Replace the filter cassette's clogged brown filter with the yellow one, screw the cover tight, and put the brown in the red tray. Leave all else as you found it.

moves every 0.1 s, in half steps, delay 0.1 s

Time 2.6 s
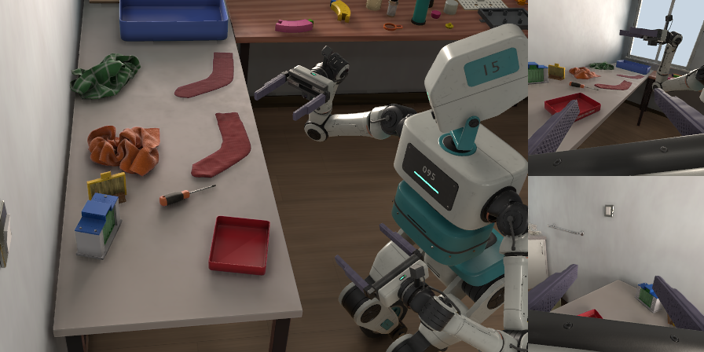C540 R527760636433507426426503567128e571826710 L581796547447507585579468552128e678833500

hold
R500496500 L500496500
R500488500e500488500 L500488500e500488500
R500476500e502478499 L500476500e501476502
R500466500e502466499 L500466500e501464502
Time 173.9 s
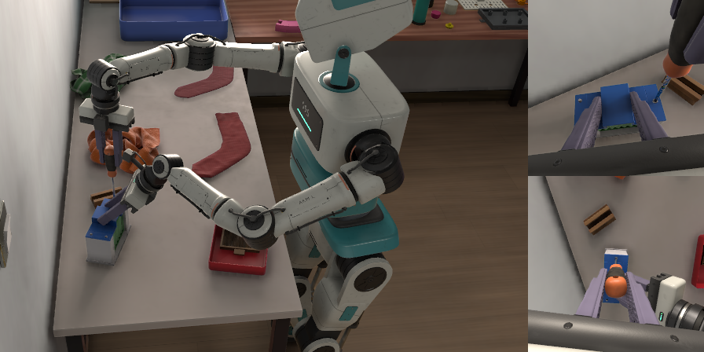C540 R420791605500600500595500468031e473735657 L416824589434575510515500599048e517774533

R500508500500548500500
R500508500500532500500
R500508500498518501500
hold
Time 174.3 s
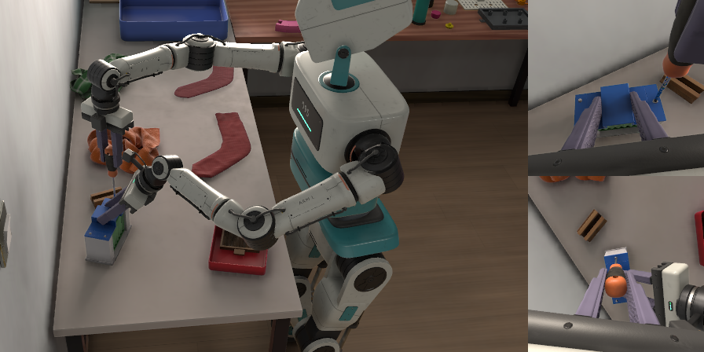C540 R421791605500600500588500452031e473735658 L416824589435575512518500598048e517774532

hold
R496506501500508500500
R496506501500504500500
R497504499498498501500
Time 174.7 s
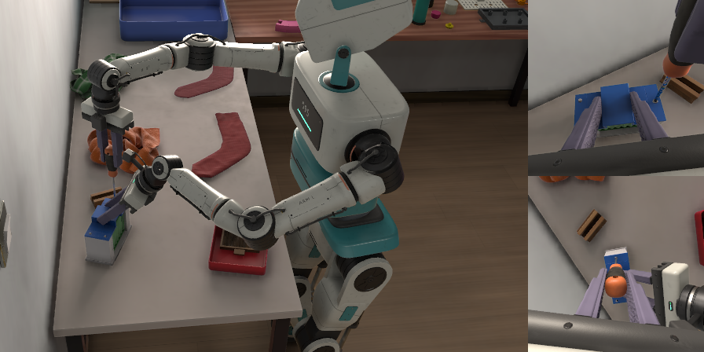C540 R421791605501600500588500452031e473735657 L416824589435575512518500598048e517774532

R498502501498490501500
R498498501500484500500
R499490503500484500500
R502478511501488502500
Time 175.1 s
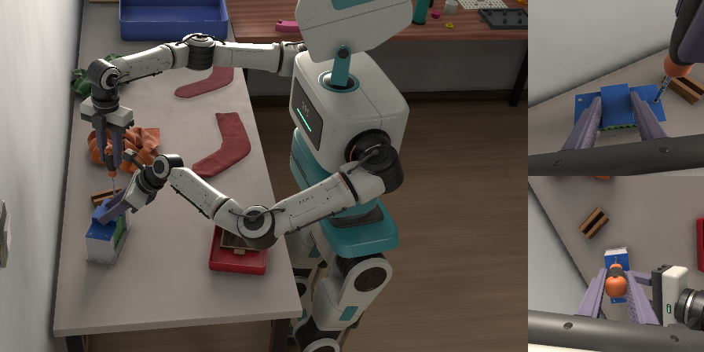C540 R420791605500600500592500461031e473734658 L416823589434575510515500599048e517774533

R503468519 L498500501
R507462533500498500500e496492531 L495500503
R510462544 L488500508500502500500
R511468553 L480500513
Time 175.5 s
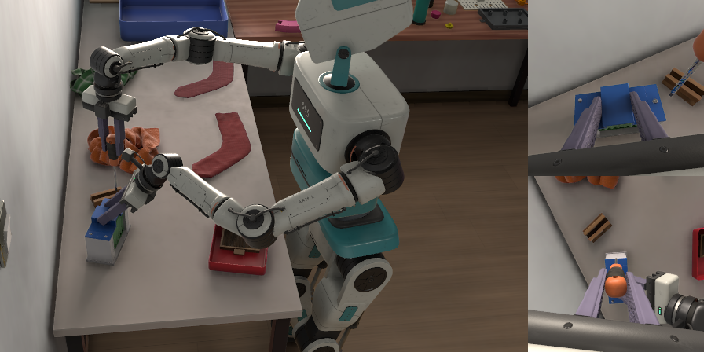C540 R422783612499600500593501464031e473732666 L415823589435575510515500599048e516774534

R514472551 L476500518501504502500
R512482540 L478500517
R508490526 L478500514500502500500
R503496512 L483500511
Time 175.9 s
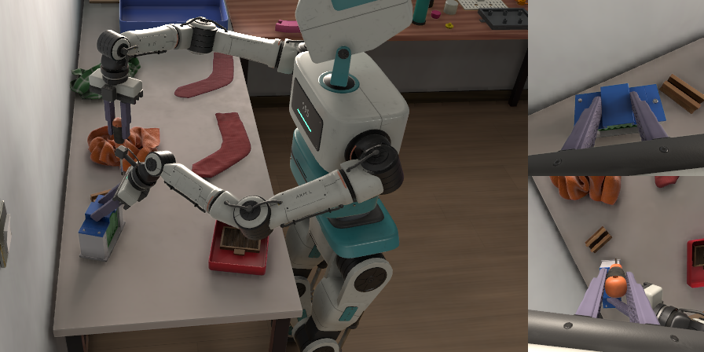C540 R424779621500600500593500464031e473731675 L410824593435575511517500599048e514772541

R502496503 L490500507
L495500503
hold
hold
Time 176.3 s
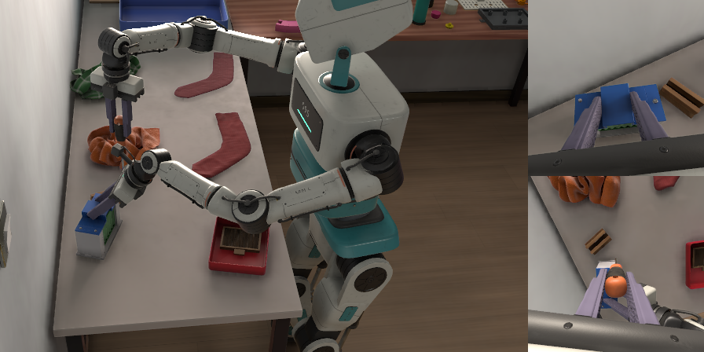C540 R425779622500600500593500464031e473731676 L408823594435575511517500599048e513771543

hold
hold
R498500501
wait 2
R499500498
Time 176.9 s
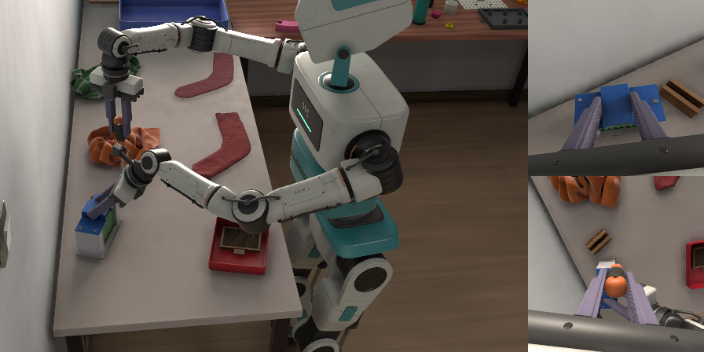C540 R424779622500600500593500464031e473731676 L408823594435575511517500599048e513771543

hold
R500500500
L500500500500500500518
hold
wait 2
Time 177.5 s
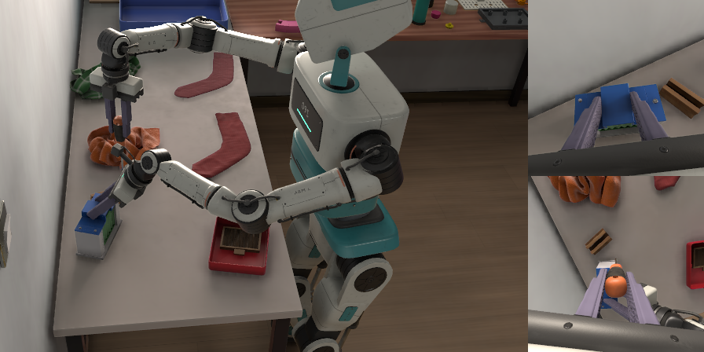C540 R424779622500600500593500464031e473731675 L408824594435575511517500598048e513771542

hold
hold
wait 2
L503496501
L509490499
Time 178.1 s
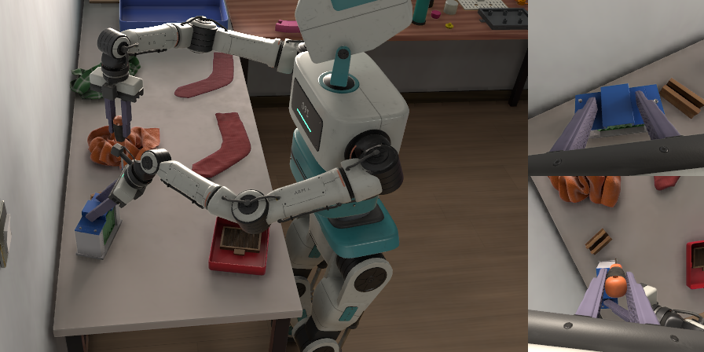C540 R424779622500600500593500464031e473731675 L408823594435575511517500599066e513771542

R503500498497498499500 L518480495500502500500
R507500493494496499500 L529470490503506501500
R515502483488492496500 L542458487503514501500
R525506469480486494500 L553452479506524501500
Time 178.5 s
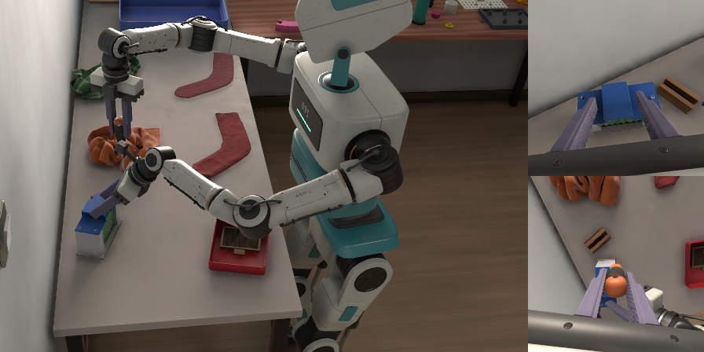C540 R425779621501600497594498466031e473732677 L413818593435574514521499598066e516771533

R538508459470480494500 L562446471508534502500
R547508448461474492500 L571444466509544503500
R551508443457472492500 L574442464510550505500
R553508442455472496500 L576442462512552507500
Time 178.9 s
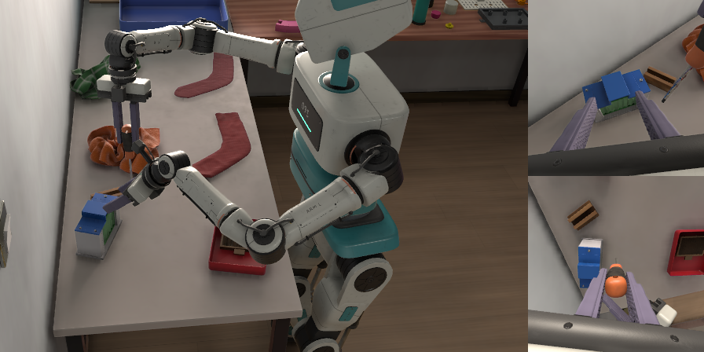C540 R434781610508596472598487484031e474740686 L428806586440571536547495588066e526770510

R553508442453472497500 L577440461514550510500
R554506443454474499500 L576440460516550513500
R554504443453476502500 L576438460517550515500
R554504443452476503500 L576438460518550517500
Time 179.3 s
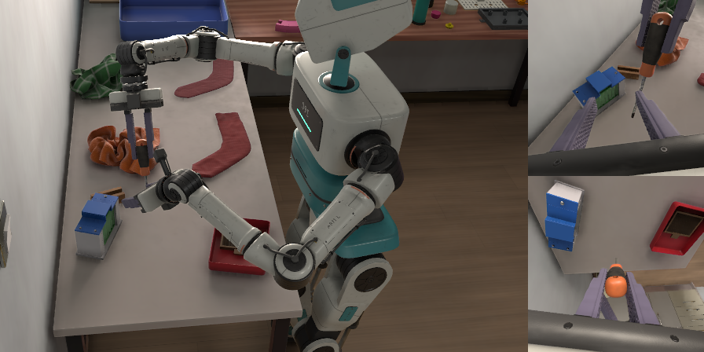C540 R446783597517581443599486509031e477753694 L445793577453562563576493564066e541770495

R548504449453480505500 L573440462516546518500
R541502457458484506500 L564446466516538518500
R533500466467488505500 L551458472514530515500
R522500476478492503500 L535472480511520510500
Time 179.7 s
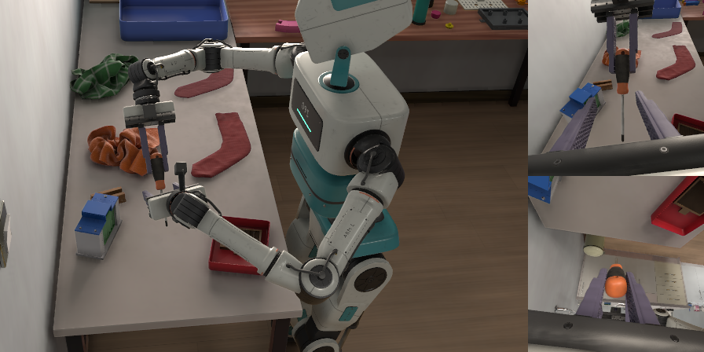C540 R456784586523559422596497526031e482764699 L460781568469548582593498537066e549771490

R513500487488496500500 L517484489506512506500
R506498494496498501500 L507494496
R500500500
hold
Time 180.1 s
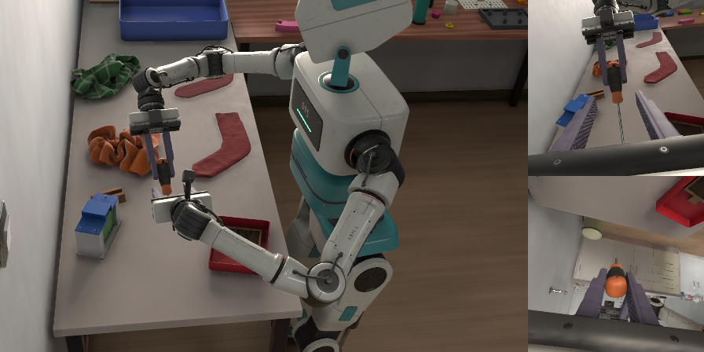C540 R458784584525553419596500529031e482766699 L463778566474543586596500529066e550772489

hold
L497504507500500500493
L495508515
L490514525500500500493
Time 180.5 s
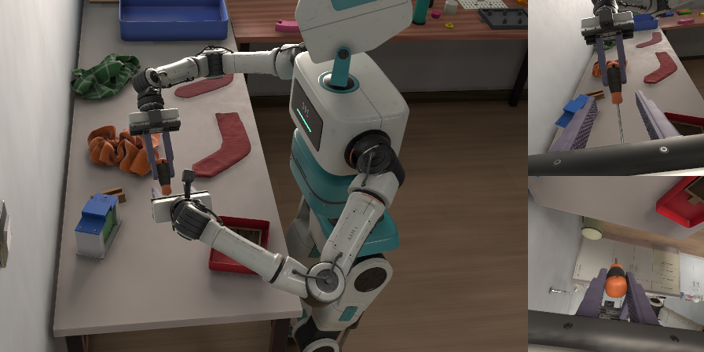C540 R458784584525553419596500529031e482766699 L463779568474543586596500529066e550772490

L489520534
L487522539
L487520539502498499493
L488518537
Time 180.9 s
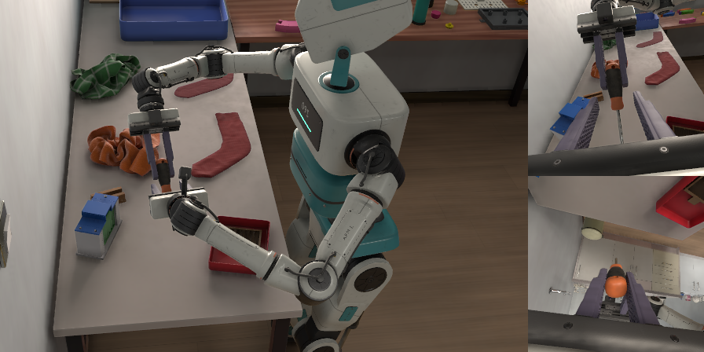C540 R458784584525553419596500529031e482766699 L460783576474543586596499530059e546775494

L491516530500500500500
L493512522
L496506512
L499502506
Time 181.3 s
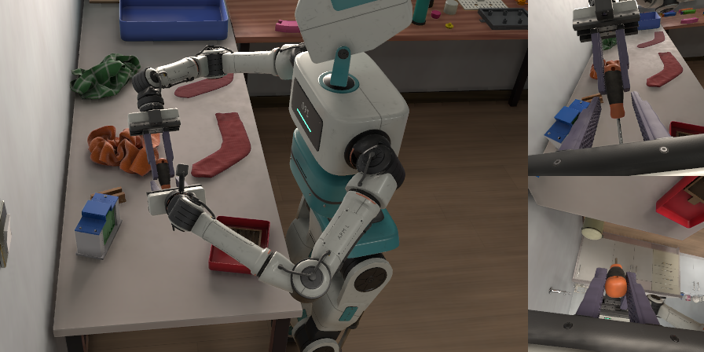C540 R458784584525553419596500529031e482766699 L459786581474543586596499530052e544776496

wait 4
L500500500500500500460
L500500500500500500460
L500500500500500500460
hold
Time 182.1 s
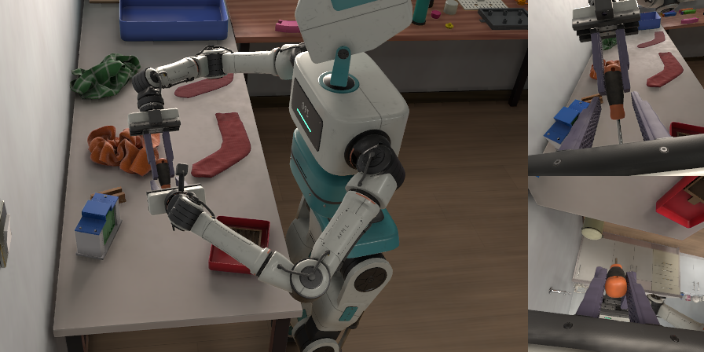C540 R458784584525553419596500529031e482766699 L458786581474543586596499530039e544776496

L500500500500500500461
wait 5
R502498499500500500519
hold
hold
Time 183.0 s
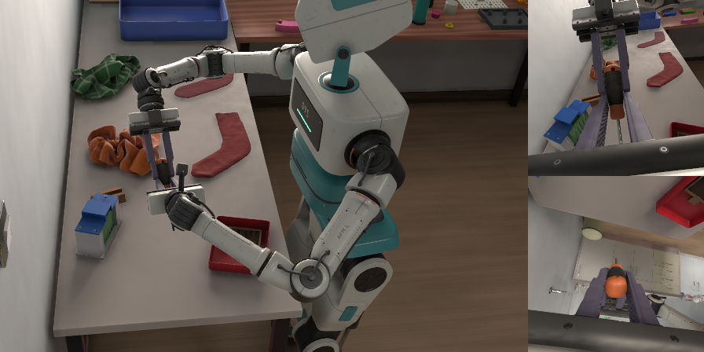C540 R458784584524553419596500529031e482766699 L459786581474543586596500529026e544776496

hold
hold
hold
R497498507
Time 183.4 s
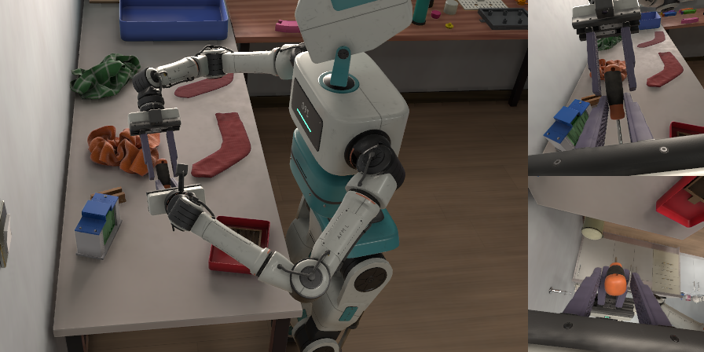C540 R458784584525553419596500529050e482766699 L458786581474543586596499530026e544776496

R494492516
R490482533 L500500500499498498500
R486470548499498503500 L500502500498498497500
R482466564500496512500 L497504495496492491500
